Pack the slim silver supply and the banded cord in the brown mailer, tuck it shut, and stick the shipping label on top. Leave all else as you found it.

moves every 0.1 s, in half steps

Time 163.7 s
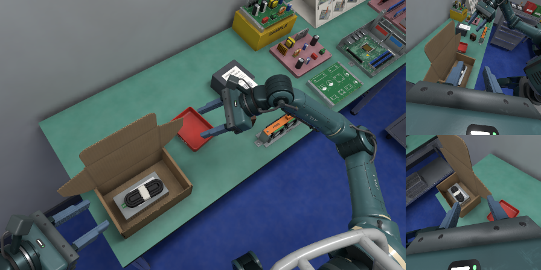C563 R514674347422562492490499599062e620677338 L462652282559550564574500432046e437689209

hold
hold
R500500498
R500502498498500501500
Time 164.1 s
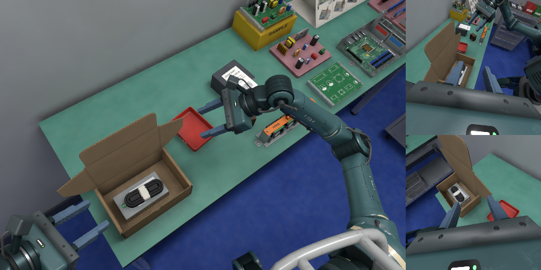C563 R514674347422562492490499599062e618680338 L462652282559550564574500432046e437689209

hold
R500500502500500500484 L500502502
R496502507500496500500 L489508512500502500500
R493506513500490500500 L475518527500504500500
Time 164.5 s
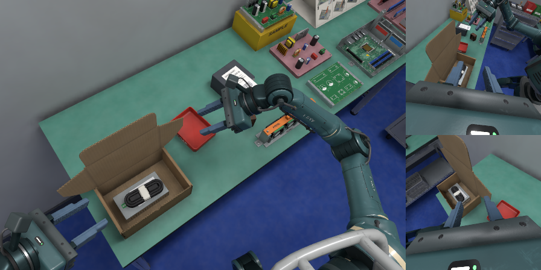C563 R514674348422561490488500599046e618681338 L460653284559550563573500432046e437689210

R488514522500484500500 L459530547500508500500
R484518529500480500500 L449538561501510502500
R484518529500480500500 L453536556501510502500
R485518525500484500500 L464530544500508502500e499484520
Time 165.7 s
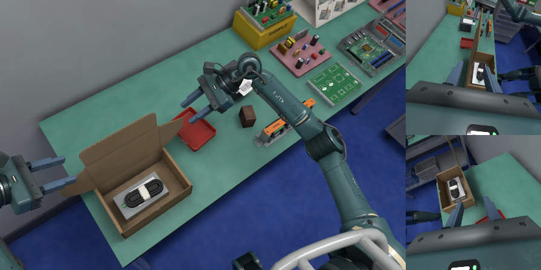C563 R505685361428561467458500591046e599680338 L438671311569550552560500420046e440681232

R497502503 L497504505
hold
hold
hold
L512500509500502500487
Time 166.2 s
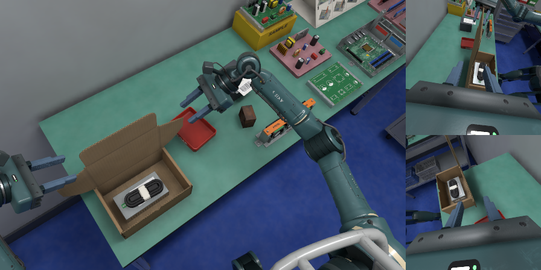C563 R504685361428561466458500591046e599680338 L438672312569550552560500420046e440681232

L528500520
L540500529
L544502532
L538502528
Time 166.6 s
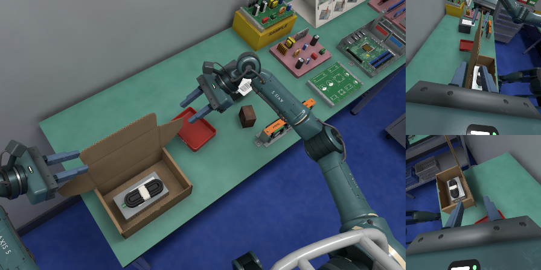C563 R504685361428561467458500591046e599680338 L445672317569550552560500420033e442683235

L531502522502498500479
L515500512511498507500
L503500503519500515500
L500500500529500524500
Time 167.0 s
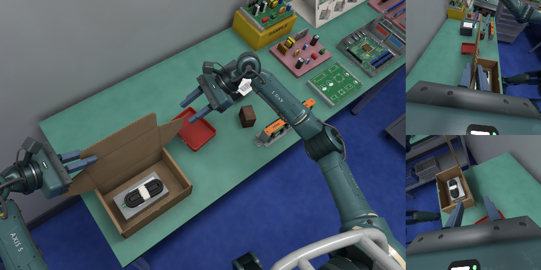C563 R504685361428561467458500591046e599680338 L449672320566550556560509421012e443686234

L500500498540500531500
L504500491548500537500
L510502484556500541500e506560446
L511506482557500543500e514568444
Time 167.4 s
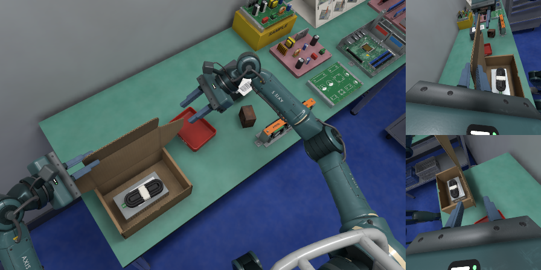C563 R504685361428561467458500591046e599680338 L451672319554543573552551431014e443696225

L510510484557500543500
L507514487557500543497
L507518489557498543500
L506520491559498546500
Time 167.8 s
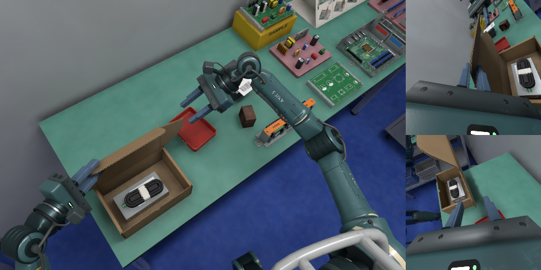C563 R504685361428561467458500591046e599680338 L453673316544526586532585458014e448710213

L504522491559498546500
L501522494557498543500
L501522496557498543500e569566503
L499522498555500543500
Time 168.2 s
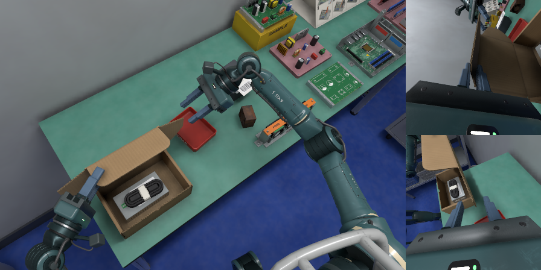C563 R504685361428561467458500591046e599680338 L455678313539497592496600505013e460724209

L498522501550500538500
L496518501538500528500
L498512501524500519540
L496504501503500503540
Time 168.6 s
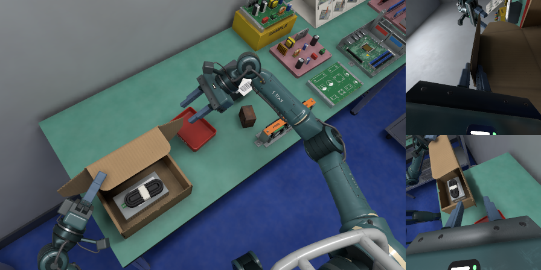C563 R504685361428561467458500591046e599680338 L455681313542479588474591534018e470731213

L496498501485500488536
L496490499467500475500
L496488499455502466500
L494486499450500461500
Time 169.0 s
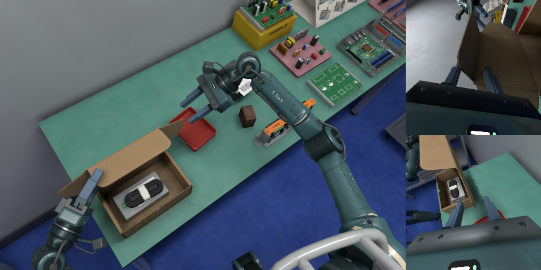C563 R504685361428561467458500591046e599680338 L454680313540489591487598517050e462726209

L493486496448500460492e443450488
L491488494455500466500
L486490490464500470500
L470492482464500470500
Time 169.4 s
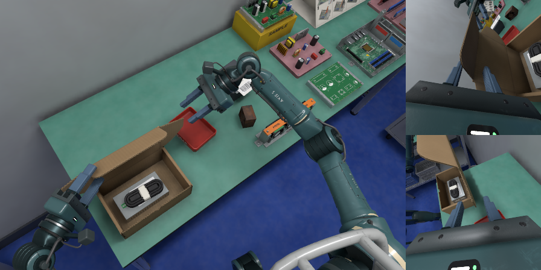C563 R504685361428561467458500591046e599680338 L452677312540513591516597479046e452716207

L455492472459502467500
L450494469455500466500
L449500473453496465500
L451510481452490463500
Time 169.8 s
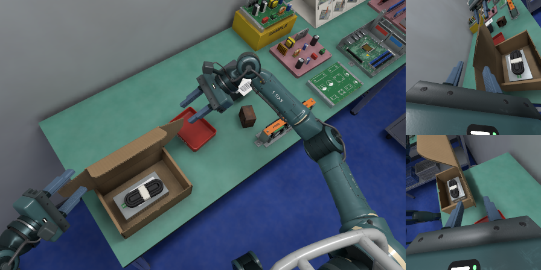C563 R504685361428561467458500591046e599680338 L441676306545532584539577450046e443703206

L455520489450486462500
L453528490444482461500
L451530490440480460500
L455530491442480460500
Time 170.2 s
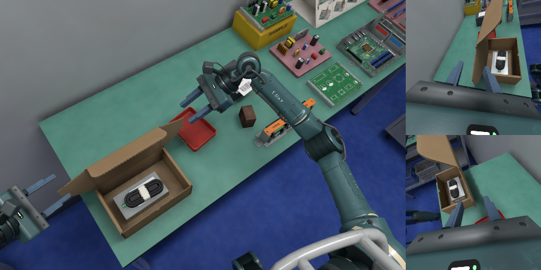C563 R504685361428561467458500591046e599680338 L430681303547552571564536432046e438693210

L463524493451482465500
L474518496465486477500
L484510496479492486500
L492506498489496493500
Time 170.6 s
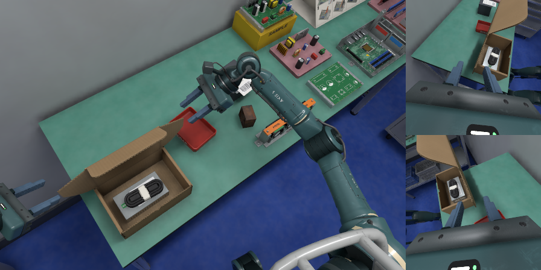C563 R504685361428561467458500591046e599680338 L424685302551561561575503434046e437686216

L496502499495498497500
hold
L500500502
hold
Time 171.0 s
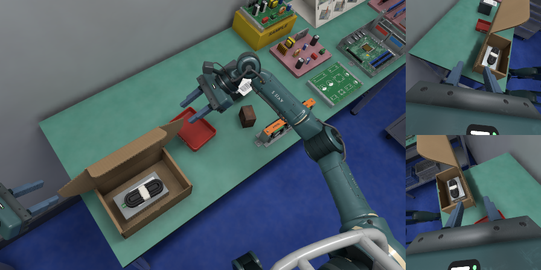C563 R504685361428561467458500591046e599680338 L424686302552561559575500434046e437686217

hold
R490510491502500500487 L512510509502500500487e505516503
R477522484 L526522519
R467532477502500500500 L536532528501500502500
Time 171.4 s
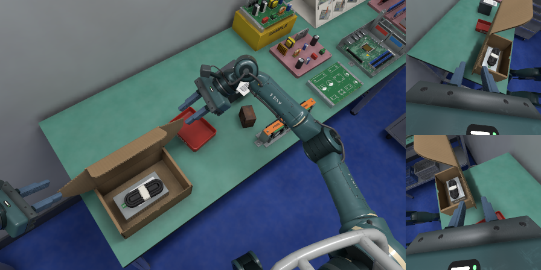C563 R502687359428561467458500591033e598682338 L427688304552561560575501434033e438689217

R463534474501500502500 L540534531
R469528476501500502500 L536532528502500500500
R476522481502502500479 L528524521502498500479
R486514488502510500500 L518512509502492500500
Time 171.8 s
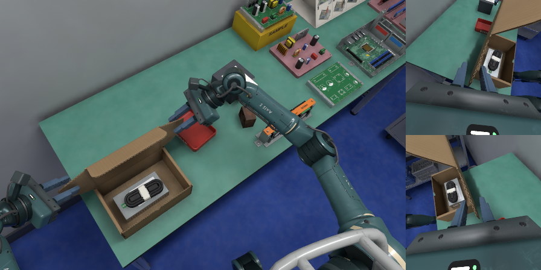C563 R495693355427561468459498591024e595685337 L434695310550561561576503435024e440694218

R498506491502520500500 L511504499500480500500
R508500492500536500500 L509500490500464498500
R510500486500550502500e554520499 L512502486500452498500
R509502482500560502500e550520496 L516502486500440498500
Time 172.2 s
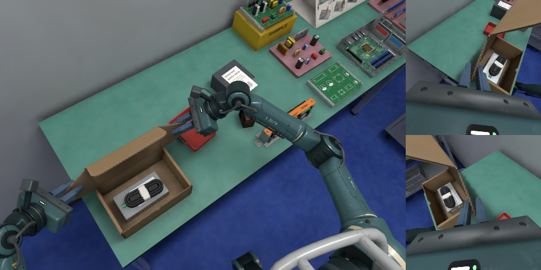C563 R495694353423561484478498597013e604689337 L436695309538561570587502451013e440697207

R507502479500566502500 L520502487500434498500e507510434
R504502476500570502500 L523502489500432498500e506510458
R500500477500570502500 L526502494501432496500e506512485
R496500476498570501500 L528504497501432496500e508520518
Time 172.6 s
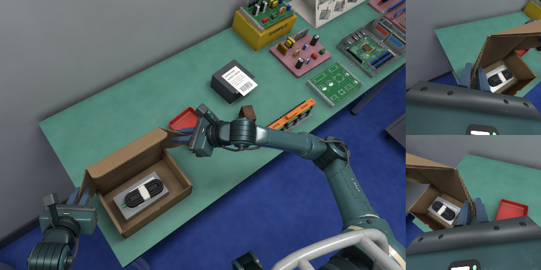C563 R497694346425560527532498595013e607691336 L441696306495560580600502505012e441699197

R493498478500570502500 L525502500501432496500
R492498482500564502500 L520500503502438499500
R494498490500540502500 L512498503502462499500
hold
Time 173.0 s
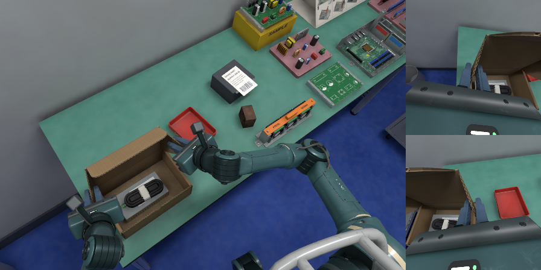C563 R496694342440559554567500575012e593692334 L446696306465559573590501543012e443704207

L502500500498498500500
hold
hold
R498498493500520500500e472490497 L506500501500482500500
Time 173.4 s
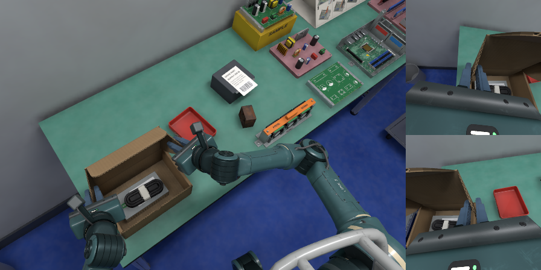C563 R495694343441559555568500573013e592692334 L446695306463560571589501545012e443704208

R497498489502534500540e453472496 L512500503500466498540e508502551
R499496496502516500540e483464508 L508498502500484500540e498494522
R503496505500486500540e529468518 L498498500500514502540
R507498512499460498540 L489498495500540502540
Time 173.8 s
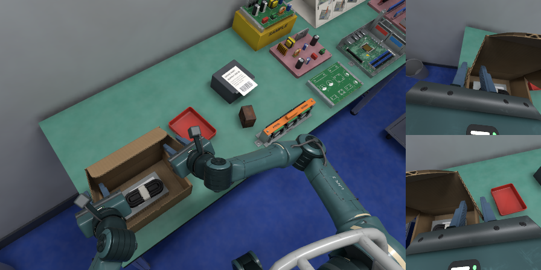C563 R495694342446559560575500567036e590686335 L447695306457559568585501553034e443703212

R511498515499444498500 L483496494500554500534
R513498516500440498500 L482494491500558502500
R513496514500444498500 L484492490500556502500
R517492513500454498500 L483490485500546500500
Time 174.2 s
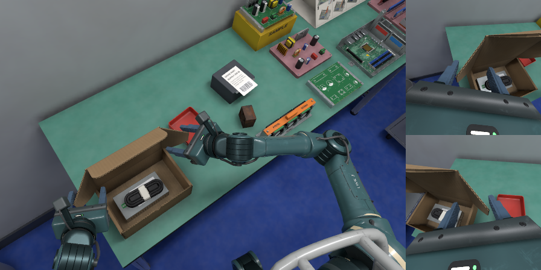C563 R498693345427560533541498591068e607684338 L443694304488560579599502514068e440697195

R524484510500460500500e553480503 L485484480500538500500
R537474509498458500500 L482474466498542501500
R545466511499454498500 L477466459498546501500
R538470514500458498500 L477468467500542502500
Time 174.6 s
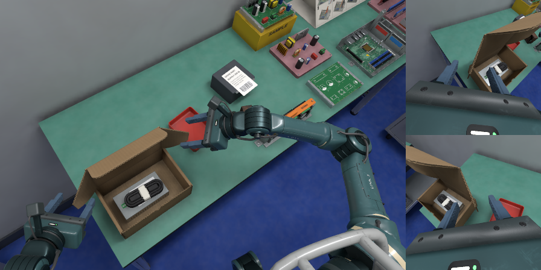C563 R505688347421560509510498599068e619680338 L438689298513561578598502482068e438690189

R523480516500464500500 L477478484500536502500
R505490528500466500500 L470490503500534502500
R492494541500464498500 L460496519500534500500
R484496554500460498500 L449498530500538502500
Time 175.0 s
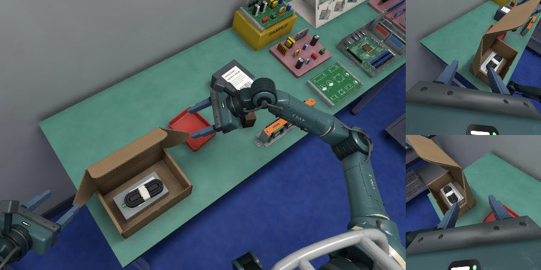C563 R508684354421561488484498599068e616679339 L432686297534560572590502456068e437690198

R481498559500458500500 L444496535500540502500
R482502545500466500500 L459500531500534502500
R483506527502478500500 L477508525500522502500
R475516508502486500500 L497518528500512502500
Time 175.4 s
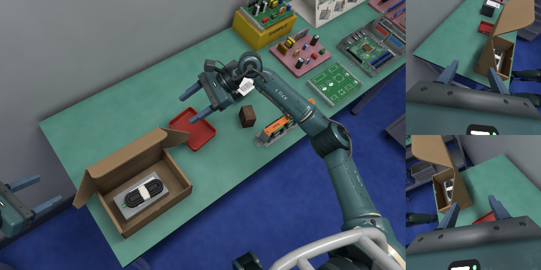C563 R504684363426561470461498592068e601676339 L423686304549561562577503436068e437685217

R464528495 L514528534500506502500
R461534490500498498500 L520532534
R468528488 L520528528
R478518490 L516518518
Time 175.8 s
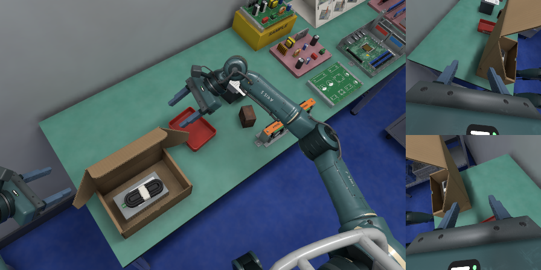C563 R496690362428561467456498590068e594677338 L427692311552561560574503433068e438687222

R489512495 L510512511
hold
hold
hold
R500500500
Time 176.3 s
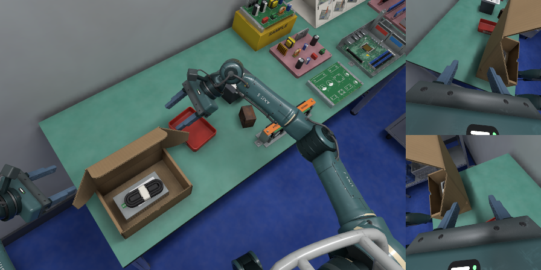C563 R495692361428561467457498590068e593678338 L428693312551561560574503433068e439688222

hold
R502500492502496500500 L505500495500502500500
R505498479502488500500 L518500486500510500500
R508498467502484500500 L527500482502514500500
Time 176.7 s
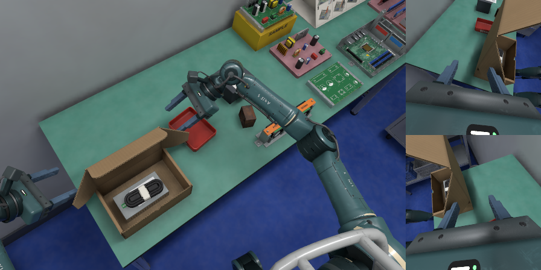C563 R495692358430561464452496587067e593678338 L431693310554561558571503430068e439688221

R503500464500484500500 L529500485502514500500
R497500464500484500500 L529502491500514500500
R490500465500486500500 L530500497500514502500
R486500467500488500500 L531500502500512502500
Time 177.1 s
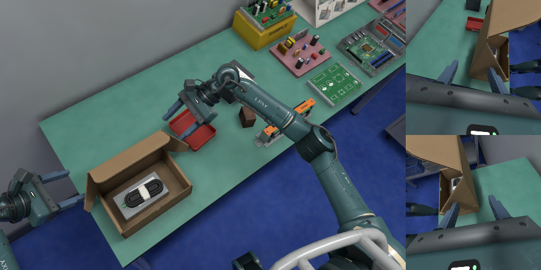C563 R494692351434562457442496582067e592679338 L437694309559562552564504423067e439690221

R481500470500492500500 L530500504498510500500
R474498471 L532500506499508498500
R470498472 L531500510
R475498477501500502486 L530500514500502500500
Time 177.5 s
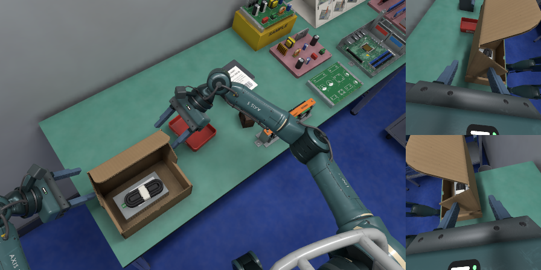C563 R489692345436562455440496580068e588679337 L443694310562562549560504420068e440691222

R488500482507500506500 L528500520
R506504485514500512500 L525500517503500503486
R515504481522502518500 L520498501511500507500
R519506476528500521500 L517500484519500513500e500526459
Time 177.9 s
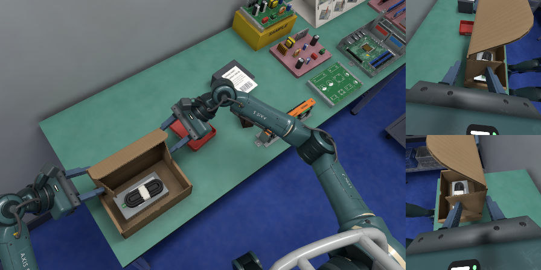C563 R490692341429560463441479578054e594682337 L448693312559561552559510420054e440692222

R519510474531500524500 L519506474529498522500e502538436
R519514474533500525500 L522512471535498525500
R519520474533500525500 L524516471538500528500
R517522475531498524500 L523520473538500528500
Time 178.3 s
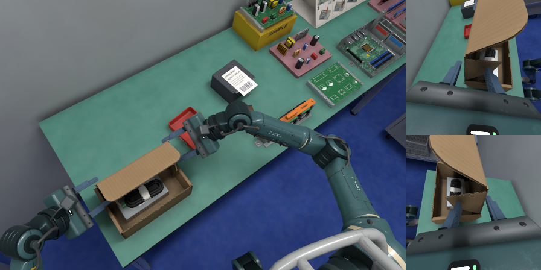C563 R494695336419554476448453571054e608689337 L452696306549557566555539426054e441700206

R516526477531498524500 L521524474536500528500
R514528479531500524500 L516522479533500525500
R513530483529500522500 L512518485524500519500
R510528486525498517500 L499508489514500510500
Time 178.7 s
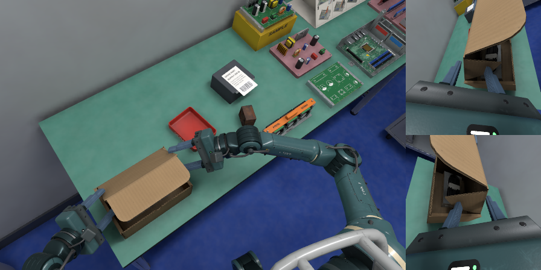C563 R498700331410542489460427555054e618696333 L456701301539547579545566439054e445706191

R507524489517498513500 L472494489507500504500
R504516493511500507500 L454480493502500500460
R500510498 L453468505498500500460
R498504500500500500500 L459462514498500500460
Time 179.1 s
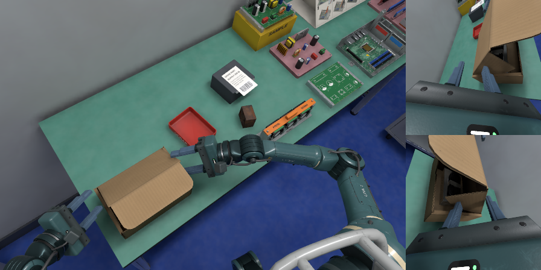C563 R498703330408538492463421549054e622699332 L447695301538546580544567440037e444704191

L468462521497498497460
L482470522493492494500
L503484519486486490500
L522496518478478482500
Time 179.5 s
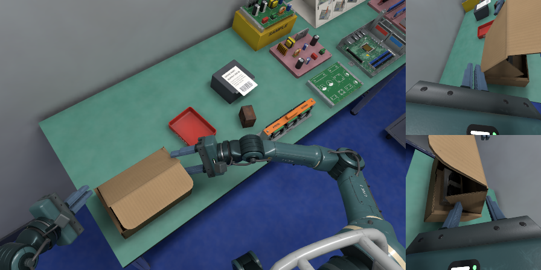C563 R498703330408537492464421549054e622699331 L445690305535550579553559439001e441700198

L538498522468468473500
L549500527456460468500e491480553
L559498529452456463500e493480575
L557498529454456463500e498478580
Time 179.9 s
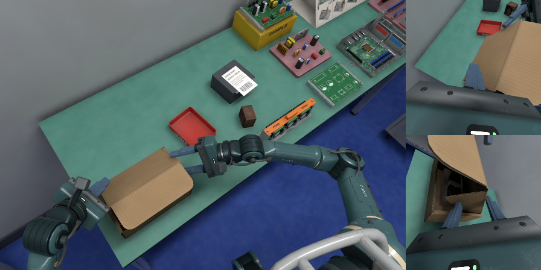C563 R498703330408538491463421549054e622699331 L455690311528565571578528444000e439696209

L546498522460462469500e503480571
L536502513471472478500
L526508503481482485500
L520514493490490491500
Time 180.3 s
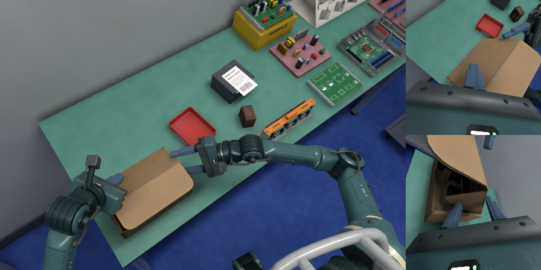C563 R498703330408538491463421550054e622698331 L464691313525576560592501460000e440692220

L518522486
L514524485
L507516487
L504508493
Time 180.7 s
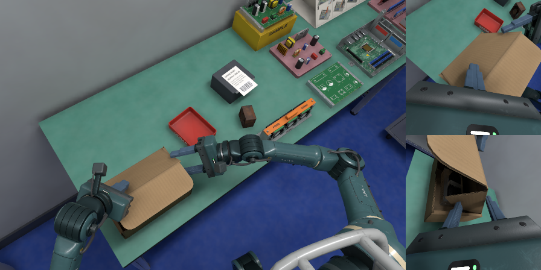C563 R498703330408538491463421550054e622698331 L466695311525577559592501461000e440695217

hold
hold
R510488517 L502502500
R520476536500500500460
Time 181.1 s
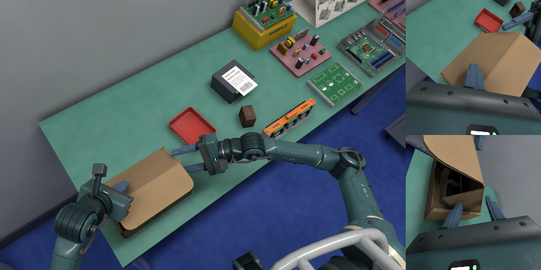C563 R500701332408538491463421550053e622698332 L466695310525577559592501461000e440695217

R513464547502500500460 L503504503
R499458545500500500460
R490456539498502500460
R486458530498504500500 L503502503
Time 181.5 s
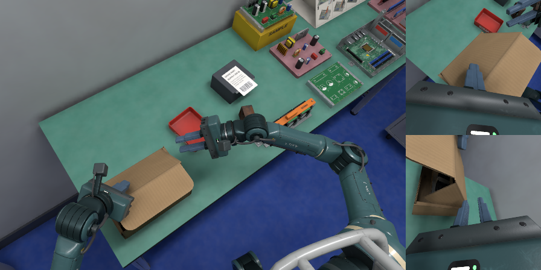C563 R500694340408538492463422550022e621693334 L467695311525577559592501461000e440695217

R488466507494506499500
R491474479486510498500
R493474445476520496500 L502502500
R492470419470526495500
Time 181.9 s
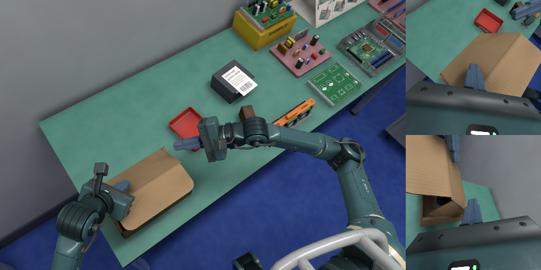C563 R498686334408539497468430564000e619690335 L467695311525577559592501461000e440695218

R489468404467530494500
R490466402463530493500
R491464407462530495500
R492470411466528495500
